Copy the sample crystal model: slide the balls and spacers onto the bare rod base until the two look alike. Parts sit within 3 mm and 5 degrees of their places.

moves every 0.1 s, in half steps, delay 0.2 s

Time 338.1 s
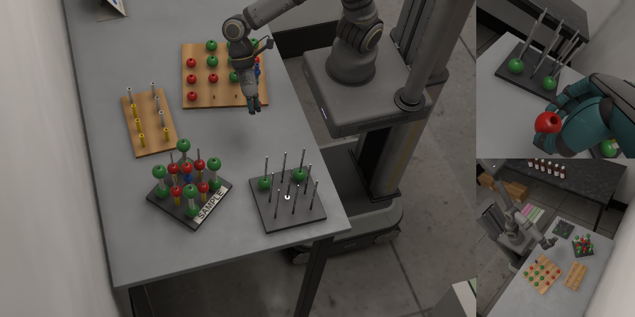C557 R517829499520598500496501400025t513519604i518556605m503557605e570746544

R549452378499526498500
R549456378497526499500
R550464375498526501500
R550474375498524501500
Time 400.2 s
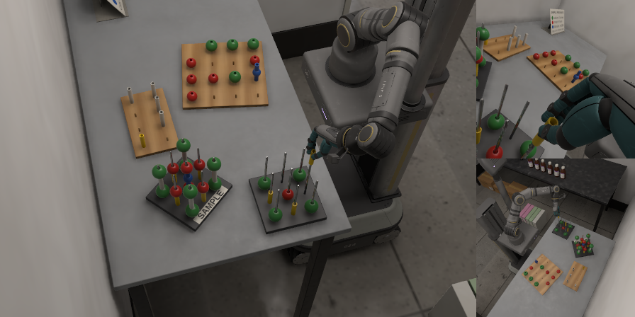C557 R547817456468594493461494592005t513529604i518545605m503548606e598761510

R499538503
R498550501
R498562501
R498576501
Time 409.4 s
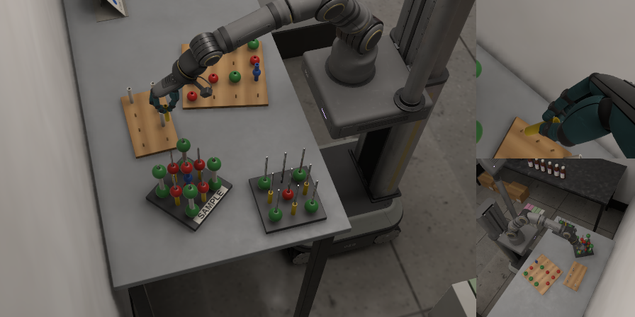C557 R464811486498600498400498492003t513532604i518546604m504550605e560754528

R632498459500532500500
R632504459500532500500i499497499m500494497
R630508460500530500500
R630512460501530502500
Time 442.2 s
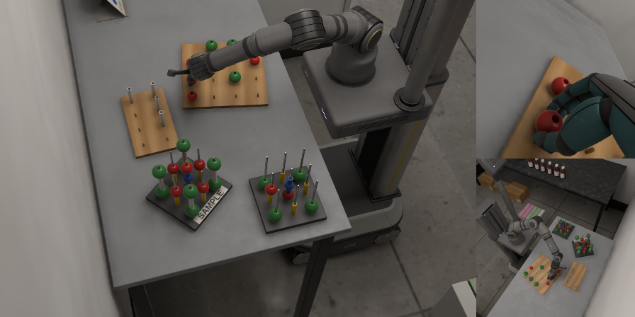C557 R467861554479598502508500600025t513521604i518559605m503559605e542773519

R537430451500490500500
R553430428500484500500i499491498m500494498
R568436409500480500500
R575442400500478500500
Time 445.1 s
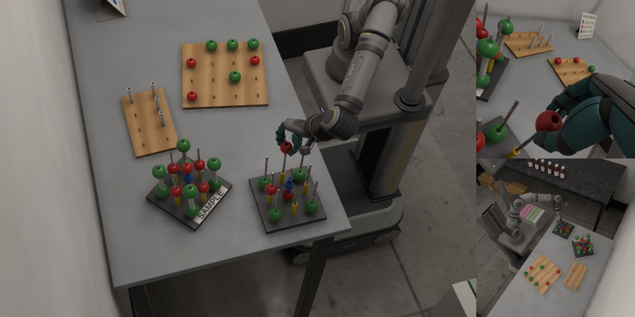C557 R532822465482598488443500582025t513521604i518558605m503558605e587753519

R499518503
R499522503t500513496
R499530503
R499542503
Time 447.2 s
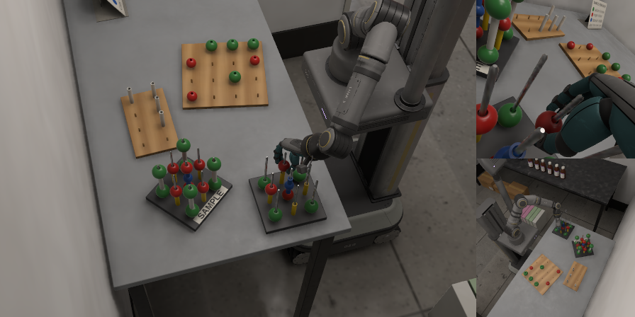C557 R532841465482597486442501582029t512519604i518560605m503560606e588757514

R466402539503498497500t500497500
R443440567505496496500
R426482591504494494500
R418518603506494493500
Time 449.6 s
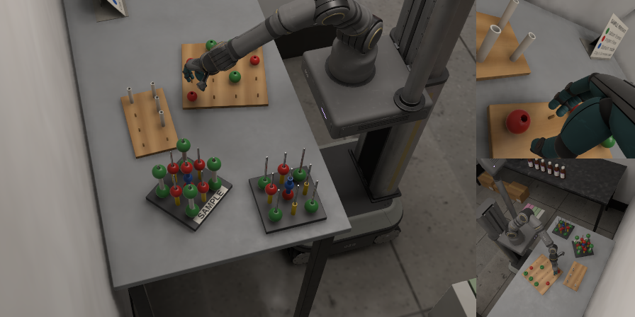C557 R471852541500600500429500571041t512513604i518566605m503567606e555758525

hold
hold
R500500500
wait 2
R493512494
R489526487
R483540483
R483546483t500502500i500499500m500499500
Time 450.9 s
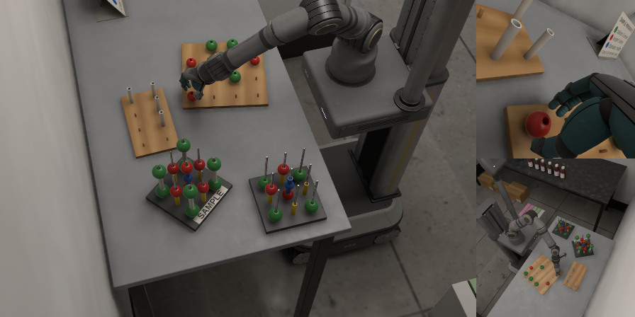C557 R468861538500600500429500571038t512514604i518565606m503565606e550765521

Rt500504500i500494500m500494500
Rt500504500i500494500m500494500
Rt500504500i500494500m500496500
Rt500502499i500498499m501498499
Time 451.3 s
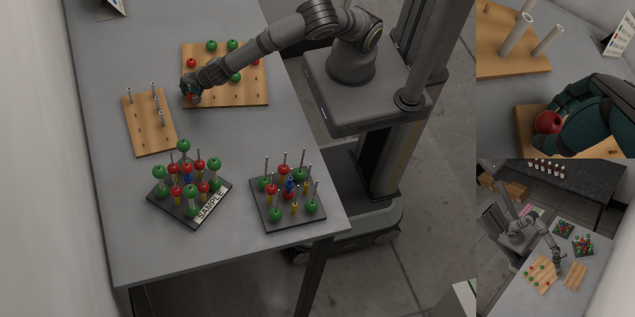C557 R468863538500600500429500571028t512518605i518559606m503559606e549766520

Rt501508498i499495498m501497498
R500498500t501513497i499492498m501495498
R500484500t501514497i499492498
R502468499i500491498m500494498
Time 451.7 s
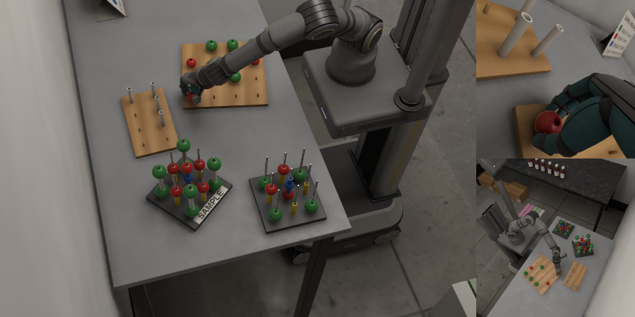C557 R468863538500600500429500571026t513519604i518558605m504558606e549766520

R513446489500498500500
R527434475500496500500t501508498i500494498m500495498
R548428453500494500500
R564428434500492500500t501510498
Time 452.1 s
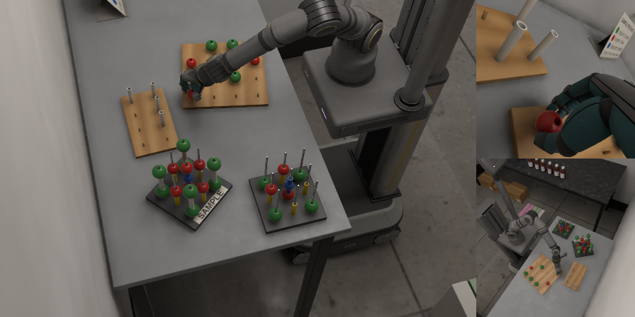C557 R469857536500600500429500570025t512520604i518557605m503558605e553761522

R576432421500490500500t501512498i499494499
R583436416502490499500t501514497i499493499
R585440415502490499500m500495499
R586442413501490497500i500492498
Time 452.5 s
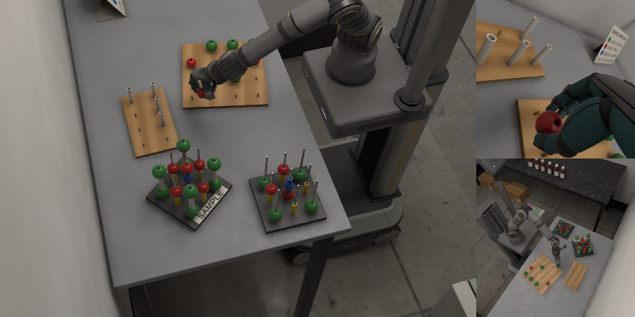C557 R482843523499600500425500566025t513519604i518557605m503557605e566753525

R586446413499488498500
R588448412499488498500
R588450412500488500500
R589452409500488500500
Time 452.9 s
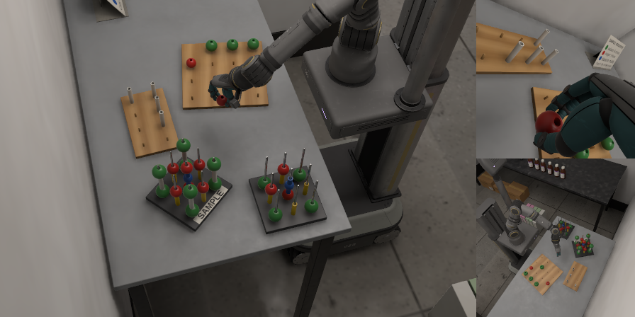C557 R496834508500600500421500561025t512520604i518557605m503557605e576748532

R589454408501488497500
R590456407501488497500
R590460407499488498500
R592464406500488500500
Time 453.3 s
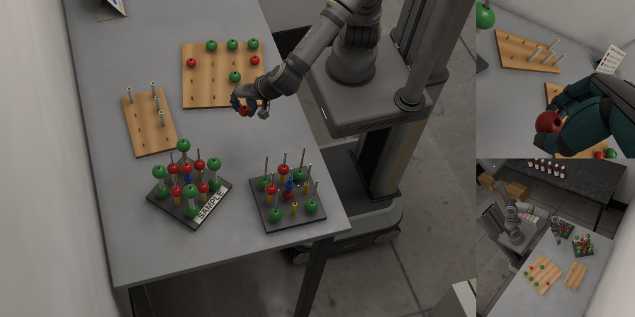C557 R511826493500600500416500555025t512520604i518557605m503557605e580746535

R592470406500488500500
R592474406500488500500
R592480406499490498500
R590488407499490498500t501509498i499495499m500496499
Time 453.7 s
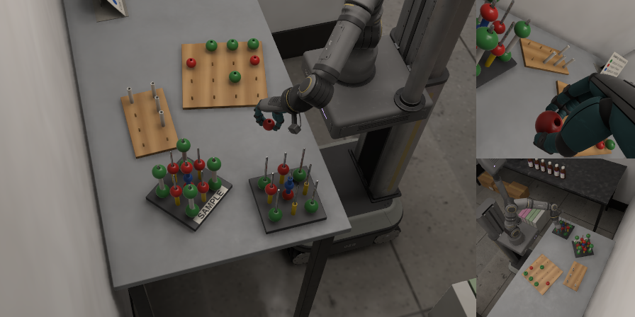C557 R527821476499600500413499549025t512520604i518557605m503557605e583747533

R584500413499490498500
R573510424499492498500
R557516443499494498500t501511498i500494499
R539516461500496500500t501513497i500493498
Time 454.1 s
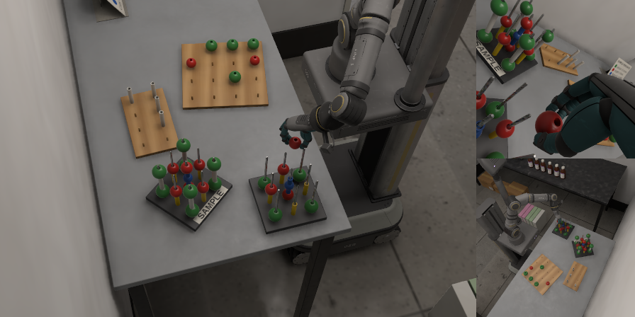C557 R542820461500600500410500544026t513519604i518557605m503557606e587750524

R522512479t501511497
Rt501509498i500494499
hold
hold
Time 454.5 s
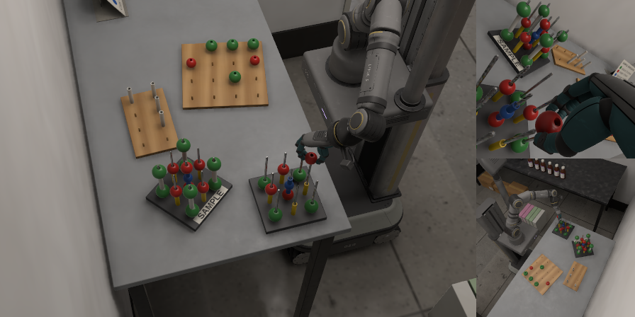C557 R548822456500600500410500543025t513519604i518557605m503557606e588752520

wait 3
R497498503
hold
hold
R496498501
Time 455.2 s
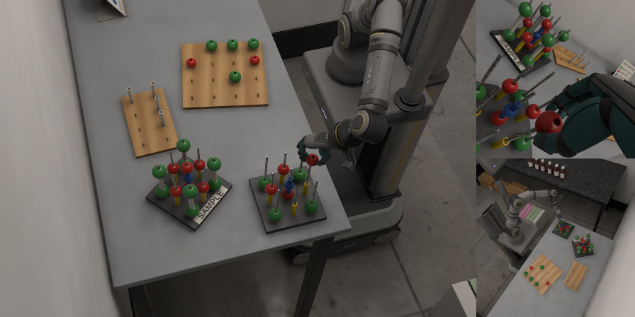C557 R548822456500600500409500542026t513519604i518557606m503557606e588752520

hold
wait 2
R497500503497500497500
R498500505494500496500
R498506505
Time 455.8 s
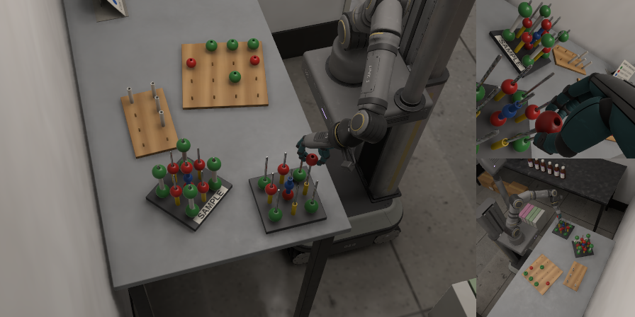C557 R547822456500600500409500542026t513519604i518557606m503557606e588752521

R498512505
R497518503
R498522501
R498530501
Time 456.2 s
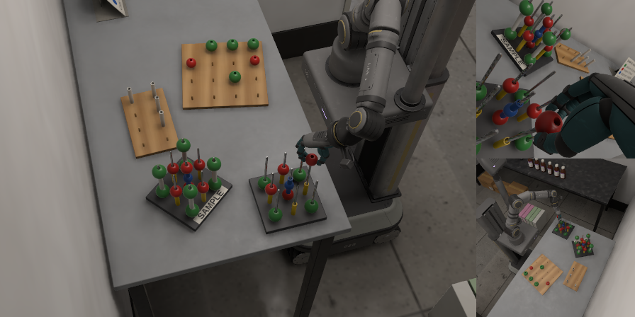C557 R547823456501600498409502542026t513519604i518557606m503557606e588752521

R499538503
R499554503
R499566503
R498572501
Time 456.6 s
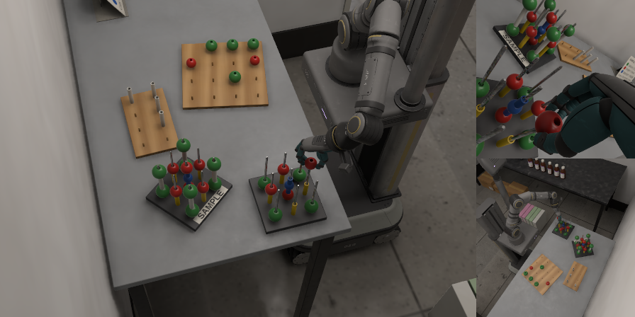C557 R547830456501600498409502542026t513519604i518557606m503557606e588753519

R498570501
R497556503
R497542503
R499522503
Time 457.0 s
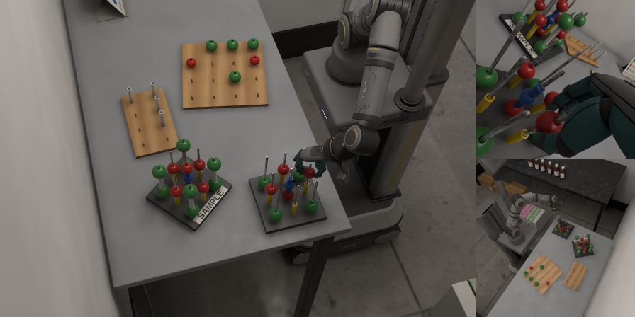C557 R547841456501600498409502542026t513519604i518557606m503557606e589756515

hold
R499502503
hold
hold
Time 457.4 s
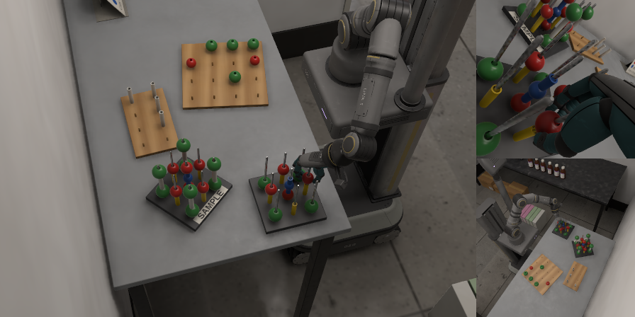C557 R547845456501600498409502542026t513519604i518557606m503557606e589757514

R498498501t500505499i499497499m500498499
R498494501t499500500i500500501m500500501
R498482501t500499500i500501500m500501500
R498464501t500499500i500502500m500502500
R499436503t500498500i500502499m500502499
R495414504t500497500i500503500m500503500
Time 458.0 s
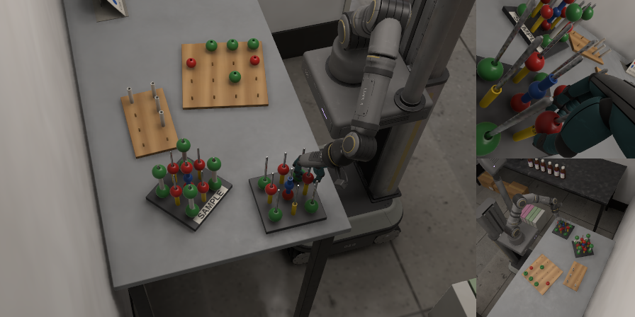C557 R547843456501600498409502542029t513518604i518559606m503559606e589756515

R487398516501500497500t500496500i500505500m500505500
R473398534505500496500t500498500
R453424561509502496500
R435458587513504495500
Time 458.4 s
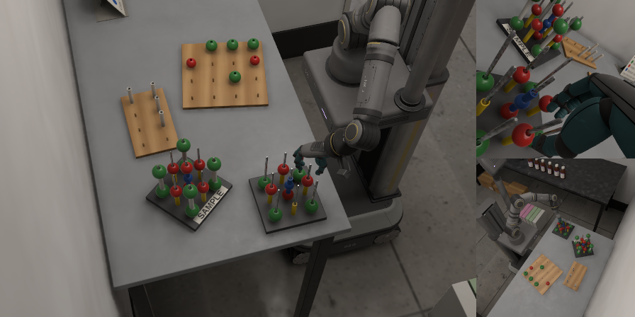C557 R546829457502600498409503542035t513515604i518563606m503562606e587751522

R424490603515504494500
R420508608515504494500t500498500i499502499m501502499
R420518608515504494500
R420524608517504493500
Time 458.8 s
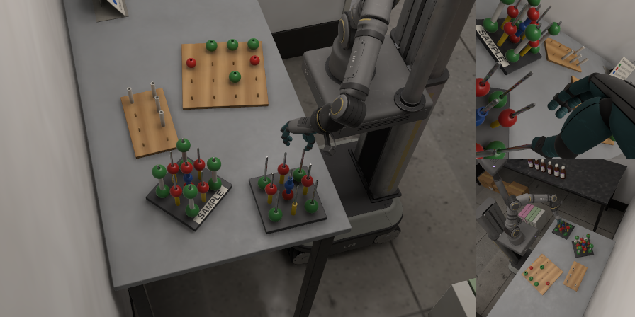C557 R534823474506600506410502544038t513514604i518565606m503564606e584747530

R419528607516504492500i500501500m500501500
R421532606516506492500
R421534606516506492500
R421534606517506493500
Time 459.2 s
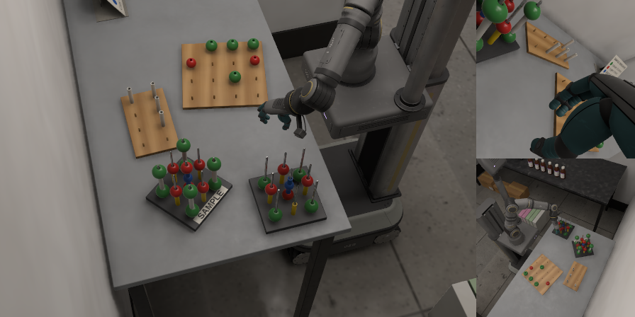C557 R523827490510599514411502546041t512513604i517566605m504566605e580746534

R421536606517504493500e480508482
R421536606517504493500
R423538605516504492500
R423538605516504492500
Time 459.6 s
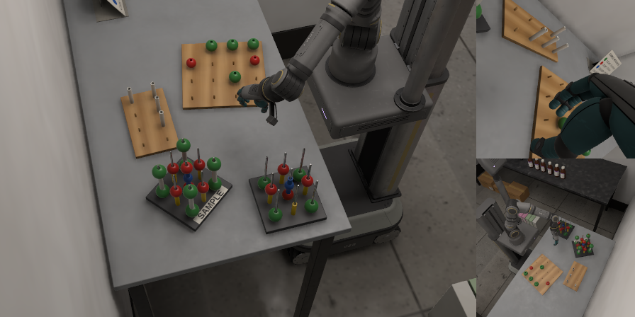C557 R510833508515596523413502549041t512513604i518567605m503566605e577747532

R421538606516504492500
R421538606516504492500
R421538606517504493500
R423538605517504493500
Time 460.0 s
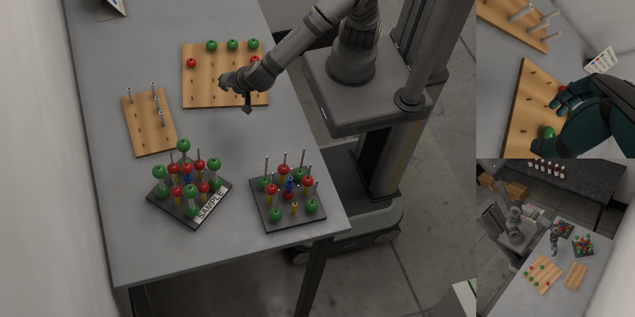C557 R497839526521593531414502552041t512513604i518567605m503566605e569751526

R422536603515504494500
R420536604514504492500
R421534606512504493500
R423534605512504493500
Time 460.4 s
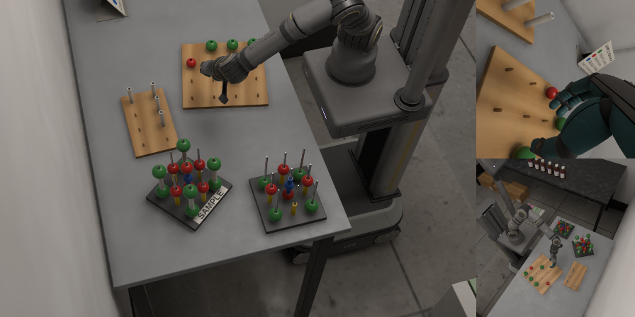C557 R484845544526588539416501554041t512513604i518567605m503566605e557759522

R428530597510504494500
R436526585509502496500
R449518567507502497500
R463512549
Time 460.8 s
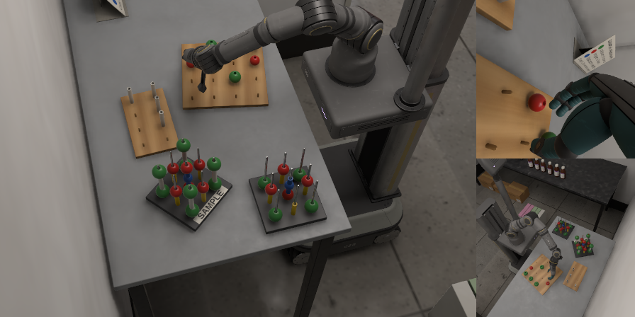C557 R472851562532584545418501557041t512513604i518567605m503566605e544768524

R479506528
hold
hold
hold
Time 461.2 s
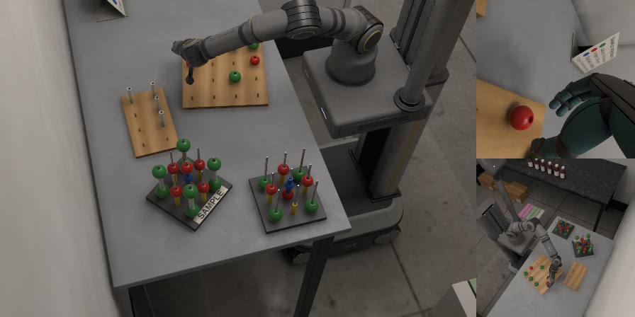C557 R466853570533582547418501557041t512513604i518567605m503566605e539772526

hold
hold
hold
R501500497
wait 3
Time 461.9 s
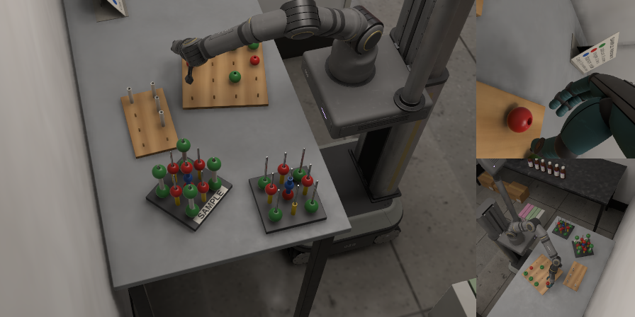C557 R466853570533582547418500557041t512513604i518567605m503566605e539772526

hold
R499512503
R499526503
R499540503
R499544503t500501500i500498500m500498500
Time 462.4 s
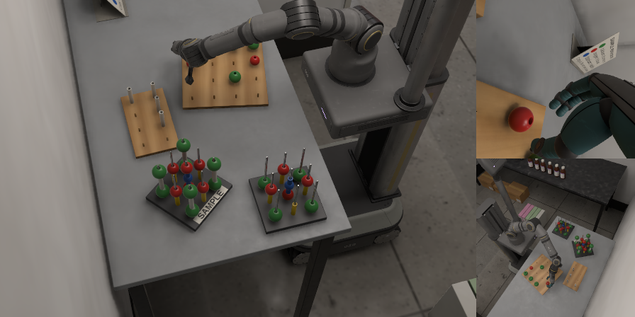C557 R466854570533582547418500557041t512513604i518567605m503566605e539773525

R500540504t500505500m500499500
R499532503t500502500m500498500
R501520502t500505500i500495500m500495500
R501510502t500504500
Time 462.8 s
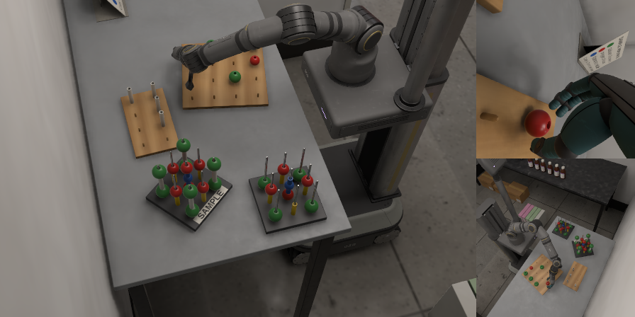C557 R466861570533582547418500557038t513515604i518565605m504565605e536777524

R501504502t500504500i500496500m500495500
Rt500504500i500496500m500495500
Rt500504500i500496500m500496500
Rt500499500i500496500m500501500
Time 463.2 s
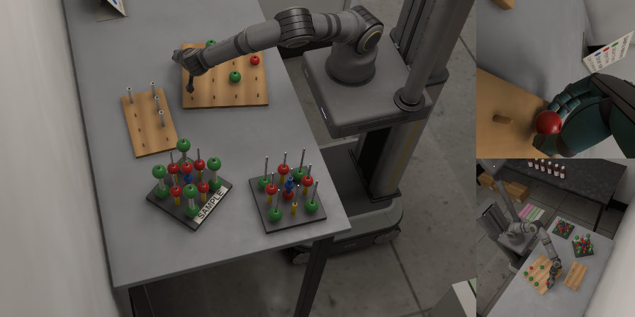C557 R466863570533582547418500557028t513519605i518560605m504559605e536777524

Rt500504499i500498500m500499500
R500498500t501510498i500496499m500498499
R500484500t501513497i500495499m500496499
R502468499t501509498i500496499m500497499
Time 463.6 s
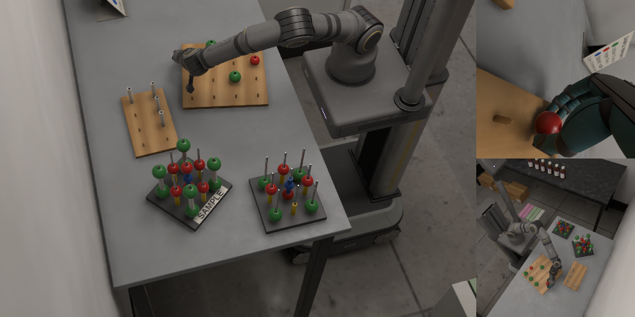C557 R466863570533582547418500557027t513520604i518559605m503559605e536777524

R509448486502496499500t501509498i500494499m500496499
R519438467502492499500
R535434437500486500500
R550438414500482500500
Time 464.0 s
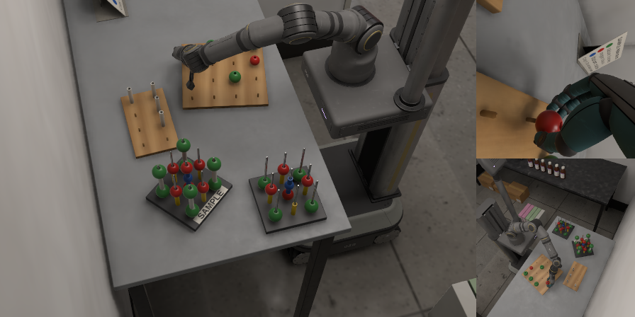C557 R467855567531582548416500555026t513520604i518559605m503559605e540772524

R560442400500478500500t500510498i499493498m500495499
R564446394500478500500t500512498i499492498
R563450392499476498500t501513497i499491498
R562452390499476498500
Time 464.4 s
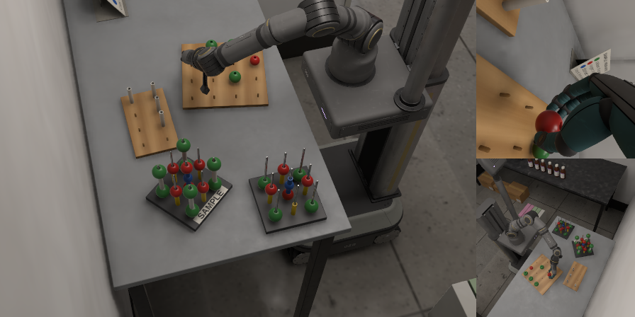C557 R477845550524582551410499544025t513520604i518558605m503558605e553762521

R564454389501474497500m501495498
R564456389502474499500
R566458388502472499500
R566458388500472500500
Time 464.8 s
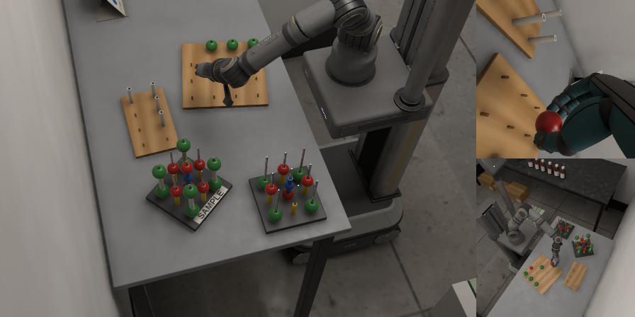C557 R488837531516582555404499529025t513520604i517558605m504558605e566755522

R566460388499472498500
R566462388499472498500
R564464389499472498500
R566464388500472500500
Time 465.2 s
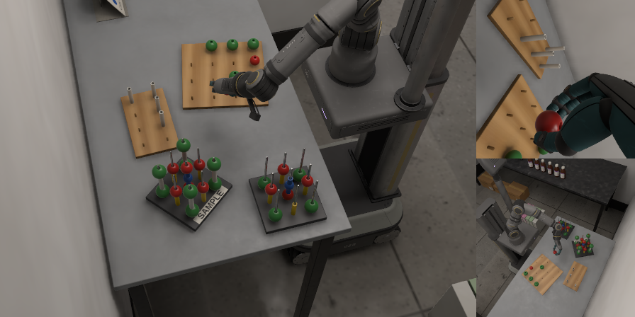C557 R497831514508582557401500515025t513520604i517558605m504558605e574751525

R566466388500472500500
R566468388500472500500t499509498i500494498m500496499
R566472388499472498500
R565474387501472497500
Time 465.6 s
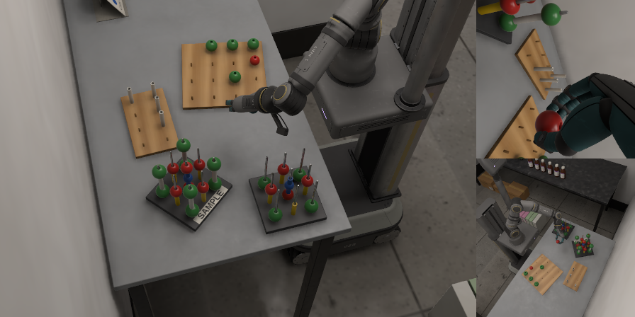C557 R508825495498582557400499498025t513520604i517558605m504558605e579750526

R565476387500472500500t500509498
R567478386500474500500
R568482388500474500500
R567486386499474498500
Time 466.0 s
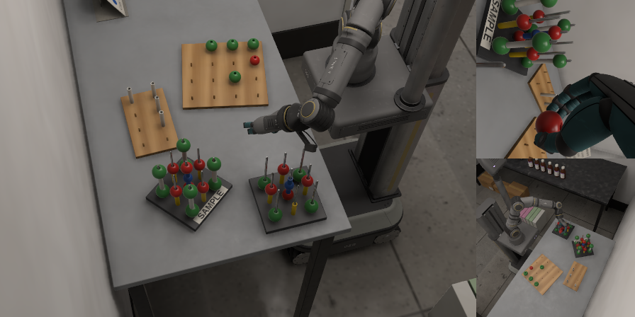C557 R521821472488582556402500480026t512520604i518558605m503558605e582752521

R567492386499474498500
R566498388500476500500
R561506397500480500500t501512498i500493499
R553514411498482501500t501513497m500495498
